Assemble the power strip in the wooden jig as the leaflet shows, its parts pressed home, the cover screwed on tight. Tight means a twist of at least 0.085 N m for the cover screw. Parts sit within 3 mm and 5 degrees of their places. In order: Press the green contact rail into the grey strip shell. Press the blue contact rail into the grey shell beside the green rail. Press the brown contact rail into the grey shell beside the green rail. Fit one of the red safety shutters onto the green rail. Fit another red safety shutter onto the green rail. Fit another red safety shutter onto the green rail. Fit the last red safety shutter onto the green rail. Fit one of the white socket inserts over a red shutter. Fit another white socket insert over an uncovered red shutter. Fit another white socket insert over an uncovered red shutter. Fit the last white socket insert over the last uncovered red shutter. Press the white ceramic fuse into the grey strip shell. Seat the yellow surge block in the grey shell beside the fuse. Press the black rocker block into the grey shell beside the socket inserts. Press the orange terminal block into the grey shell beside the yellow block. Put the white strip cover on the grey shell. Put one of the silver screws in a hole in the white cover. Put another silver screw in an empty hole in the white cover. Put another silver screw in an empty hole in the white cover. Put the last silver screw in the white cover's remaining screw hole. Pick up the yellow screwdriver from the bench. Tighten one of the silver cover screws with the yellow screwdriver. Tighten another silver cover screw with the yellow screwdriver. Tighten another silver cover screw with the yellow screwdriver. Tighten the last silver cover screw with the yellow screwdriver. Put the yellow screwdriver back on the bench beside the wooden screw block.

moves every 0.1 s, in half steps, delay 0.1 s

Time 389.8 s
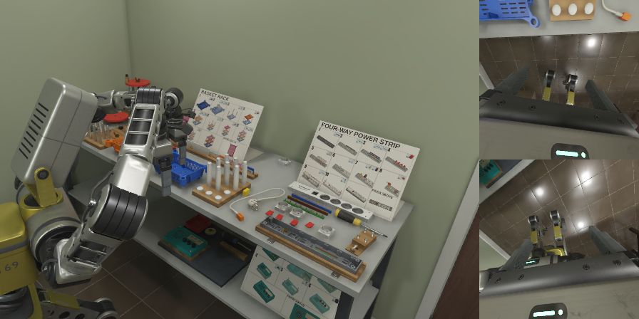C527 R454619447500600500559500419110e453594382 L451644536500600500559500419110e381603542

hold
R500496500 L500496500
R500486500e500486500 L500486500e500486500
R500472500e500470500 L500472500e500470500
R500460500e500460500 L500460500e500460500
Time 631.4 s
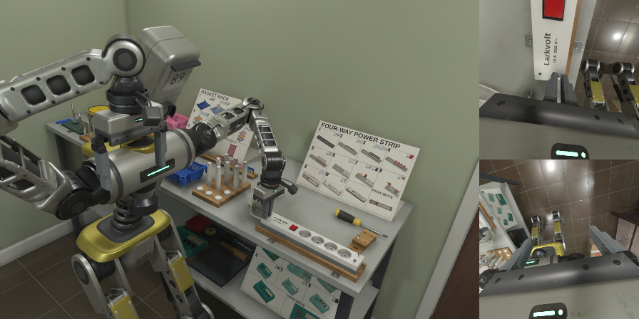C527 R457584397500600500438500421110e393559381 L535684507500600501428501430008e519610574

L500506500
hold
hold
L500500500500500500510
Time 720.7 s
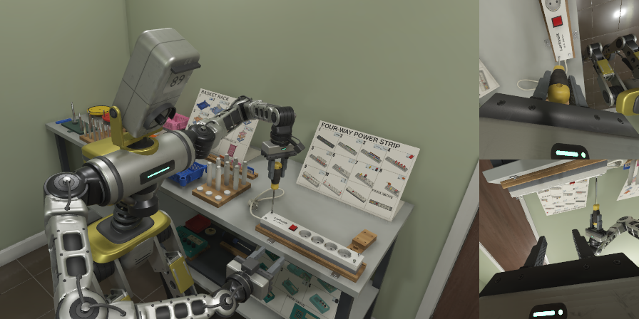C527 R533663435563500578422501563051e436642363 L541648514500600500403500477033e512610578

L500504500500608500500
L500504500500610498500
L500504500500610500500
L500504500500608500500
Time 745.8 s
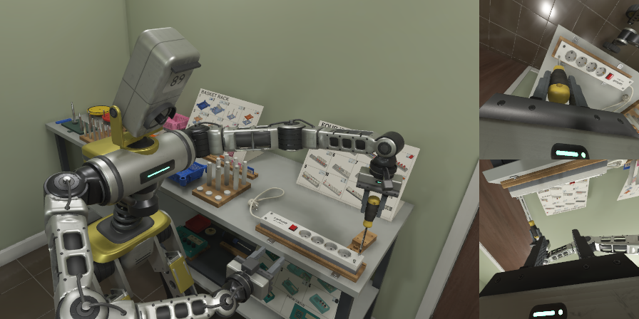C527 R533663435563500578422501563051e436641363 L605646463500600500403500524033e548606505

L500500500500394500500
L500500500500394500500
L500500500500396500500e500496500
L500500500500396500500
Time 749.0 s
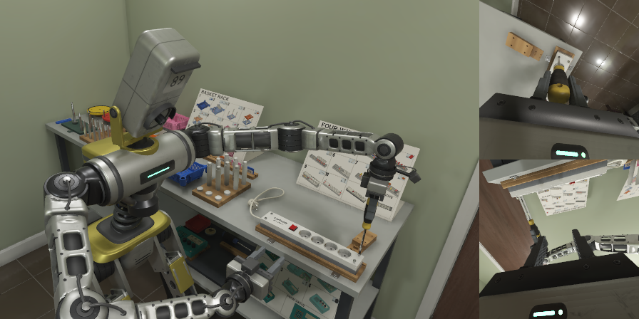C527 R533663435563500578422501563051e436641363 L605647463500600500437500423033e549607506

L500502500500606500500
L500502500500606500500e500496500
L500502500500608500500
L500502500500608500500
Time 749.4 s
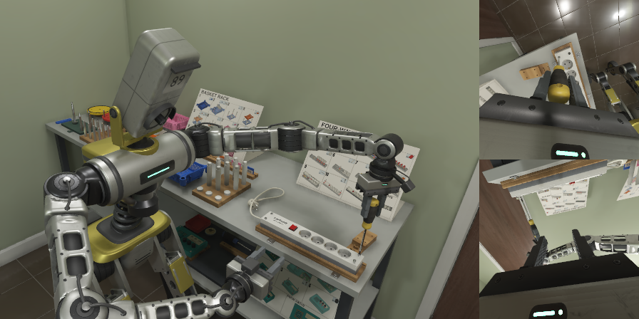C527 R533663435563500578422501563051e436641363 L605647463500600500400500492033e549607506

L500502500502606500500
L500502500500606500500
L500502502500608500500e499496504
L500502502500608500500
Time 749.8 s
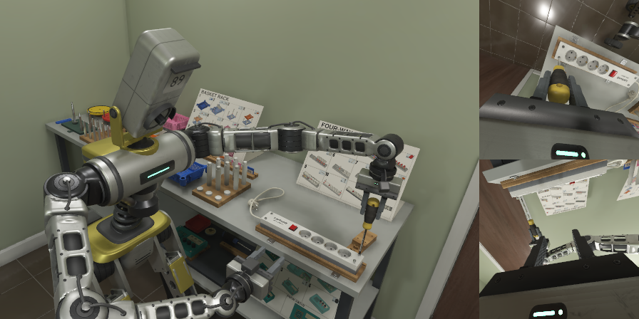C527 R533663435563500578422501563051e436641363 L605647463499600500426500567033e549607506

L500502502500606500500
L500502500500606498500
L500502502500606498500
L500502502500600500500
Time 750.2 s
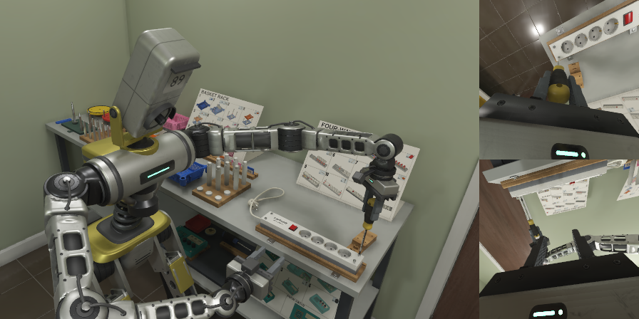C527 R533663435563500578422501563051e436641363 L604647464500600500496500600033e549607507

L500502500500562500500
L500502500502522500500
hold
L500502500500500500500
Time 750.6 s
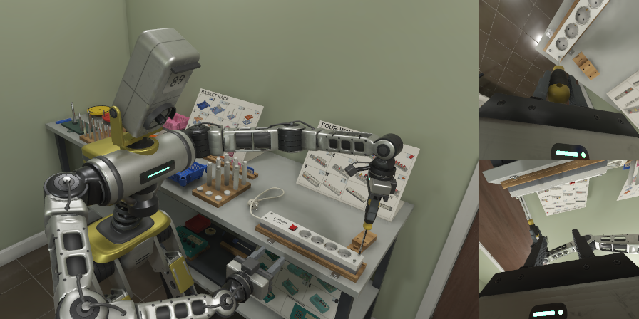C527 R533663435563500578422501563051e436641363 L604647464500600500524500597033e549608507

Le500494502
hold
hold
hold
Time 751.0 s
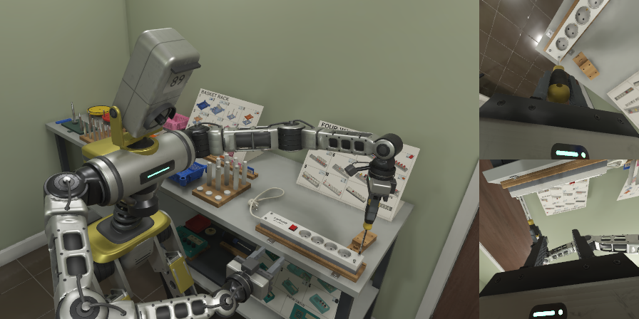C527 R533663435563500578422501563051e436641363 L604647464500600500524500597033e549607507

L500496500500494500500
L500490500500482500500
L500490500500448500500
L500494498502414500500
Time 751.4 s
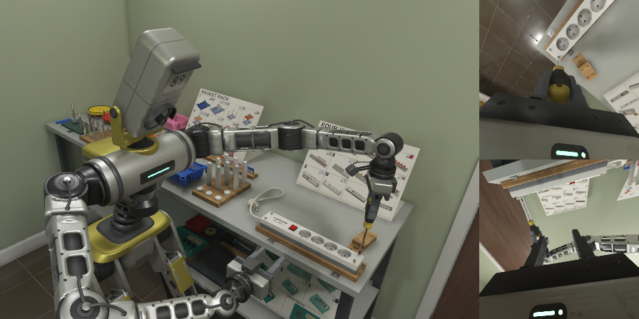C527 R533663435563500578422501563051e436641363 L604646464500600500505500600033e549606507

L502498498502396500500
L502500498500394500500
L500500500500394500500e498496502
L500500500500394500500
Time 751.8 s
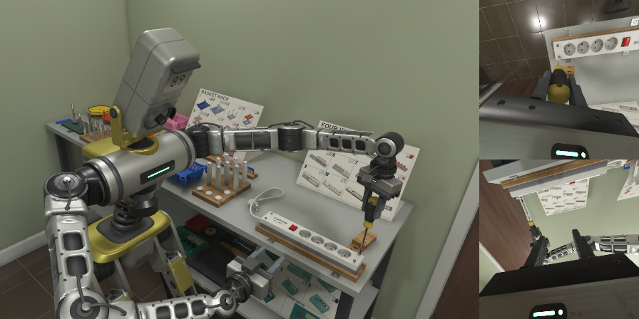C527 R533663435563500578422501563051e436641363 L605646463500600500433500574033e548606506

L500498500500396500500
L502500500500396500500
L502500500500394500500
L500500500500394500500e500496500
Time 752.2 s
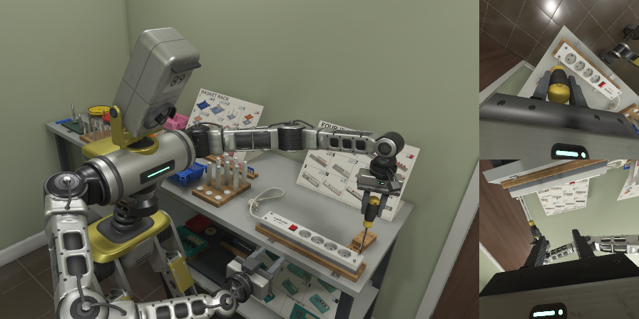C527 R533663435563500578422501563051e436641363 L605646463500600500400500504033e549607505

L500500500500394500500
L500498502500394500500
L500500502500394500500
L500500500500394500500
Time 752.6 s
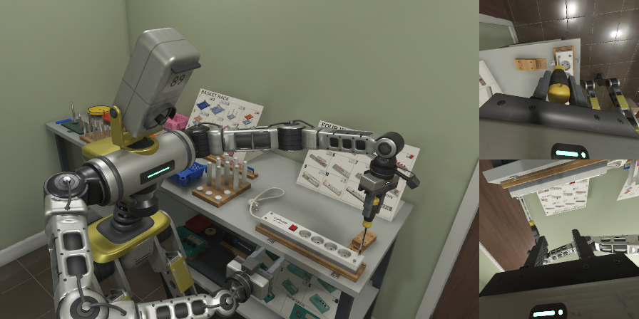C527 R533663435563500578422501563051e436641363 L605646463500600500427500431033e549607506

L500500500500394500500e500496500
L500498502500394500500
L500498502500396500500
L500500500500396500500
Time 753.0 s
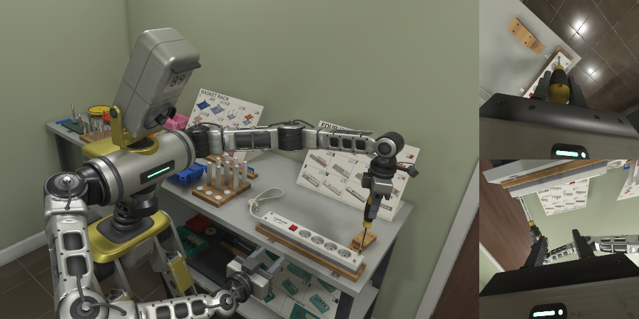C527 R533663435563500578422501563051e436641363 L605646464500600500498500400033e549606506

L500500500500394500500
L498500502500394500500e502496502
L498500502500394500500
L500498500500394500500
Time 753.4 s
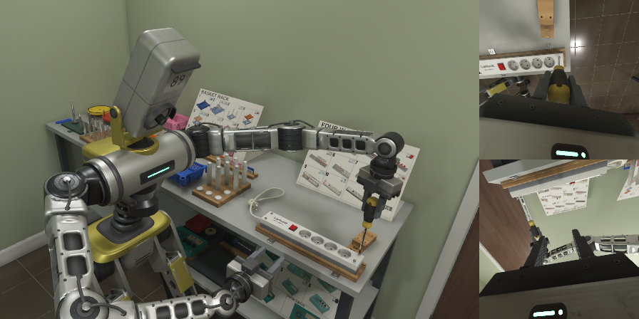C527 R533663435563500578422501563051e436641363 L605646464500600500570500429033e549606506

L500500498500394500500
L498502498500402500500
L498506500500438500500
L500510502
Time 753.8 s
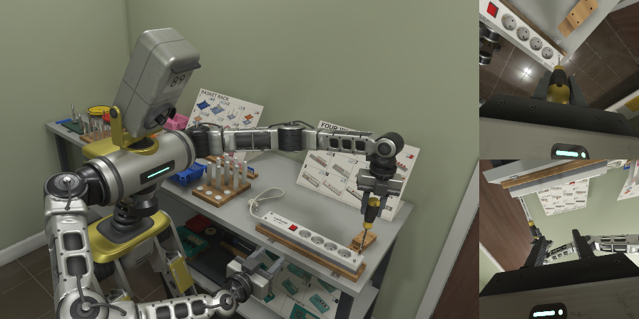C527 R533663435563500578422501563051e436641363 L605647464500600500599500487033e549608506

L500508500
L500504500500500500500
hold
hold
L500502500500544500500e500494502
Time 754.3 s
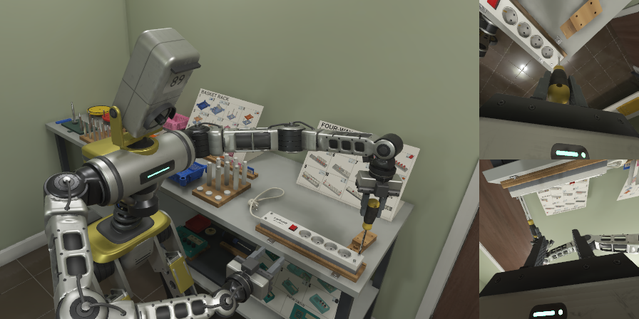C527 R533663435563500578422501563051e436641363 L605647464500600500599500488033e549608507

L502502500500590500500
L502502500500606500500
L500502500500606500500
L500502500500608500500
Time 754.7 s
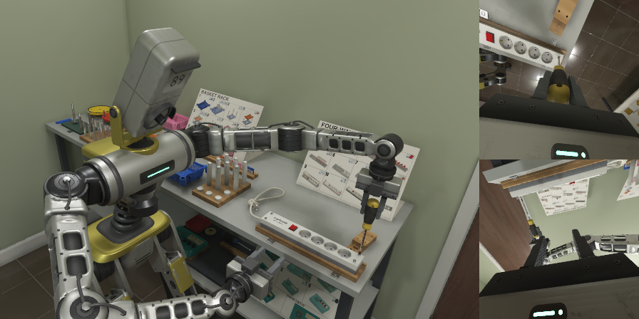C527 R533663435563500578422501563051e436641363 L605648464500600500574500432033e549608507

L502502500500608500500
L502502500500606500500e500494498
L500502500500606500500
L500502500500608500500
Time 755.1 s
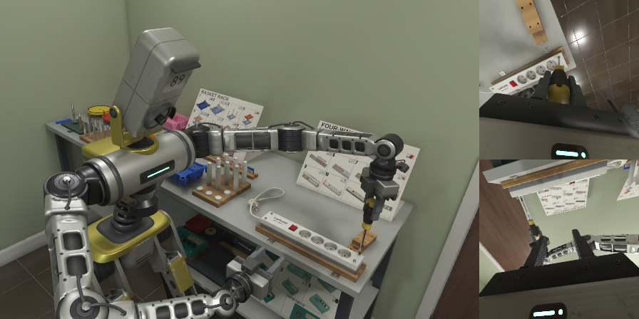C527 R533663435563500578422501563051e436641363 L605648464500600500502500400033e549607507

L500502500502608500500
L500502498502606500500
L500502500502606500500
L500502500500606500500e500496500
